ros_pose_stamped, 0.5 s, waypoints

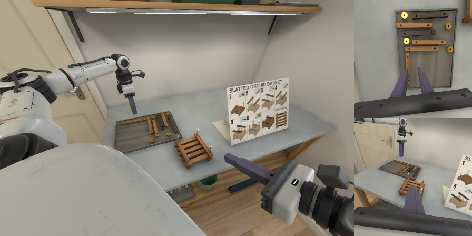R 395 75 181, 19 89 -42, 98 -21 0, 0. L 364 611 118, 0 -1 -100, -37 -93 1, 30. Base. Head 43 40. Camera 132 58 520, 56 52 -64, 68 -73 0
right_pose: {position: {x: 0.3947, y: 0.0748, z: 0.1808}, orientation: {x: -0.656, y: -0.530, z: -0.419, w: 0.336}}
right_gripper: {position: 0.0000}
left_pose: {position: {x: 0.3644, y: 0.6107, z: 0.1177}, orientation: {x: 0.982, y: -0.191, z: 0.001, w: 0.005}}
left_gripper: {position: 0.0299}
base: {forward: 0.0000, left: 0.0000, turn_left: 0.000}
head: {pan: 0.751, tilt: 0.699}

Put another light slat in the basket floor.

right_pose: {position: {x: 0.3947, y: 0.0747, z: 0.1810}, orientation: {x: -0.656, y: -0.530, z: -0.419, w: 0.336}}
left_pose: {position: {x: 0.3551, y: 0.6408, z: 0.0498}, orientation: {x: 0.968, y: -0.250, z: 0.001, w: -0.001}}
base: {forward: -0.0002, left: 0.0000, turn_left: 0.000}
